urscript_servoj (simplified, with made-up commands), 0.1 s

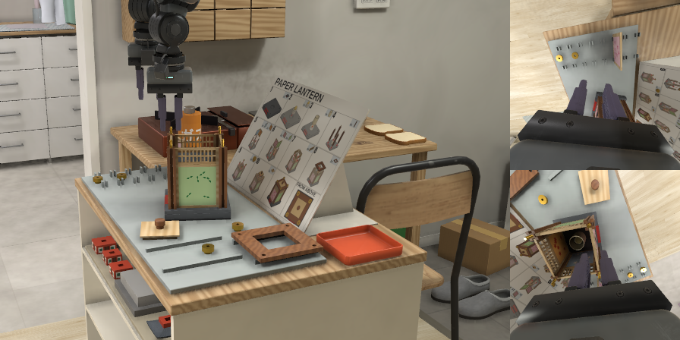R joints 73 -2 -110 91 -71 -17 112, 326 58 970, 0 0 -100, -94 34 0, 22. L joints 82 54 -118 117 -61 -19 40, 348 270 994, 0 0 -100, 94 -34 0, 31. Torso joints 779. Base. Camera -182 -1397 1362, 42 85 -31, 90 -44 2
right: servoj([1.2743, -0.0285, -1.9237, 1.5872, -1.2338, -0.3004, 1.9594])
right: rq_move(195)
left: servoj([1.4336, 0.9427, -2.0545, 2.0460, -1.0593, -0.3326, 0.6912])
left: rq_move(170)
set_torso([0.779])
set_base([0.000, 0.000, 0.0000])

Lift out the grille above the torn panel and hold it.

right: servoj([1.2711, -0.0282, -1.9261, 1.5837, -1.2295, -0.3027, 1.9534])
set_base([0.000, 0.000, 0.0001])
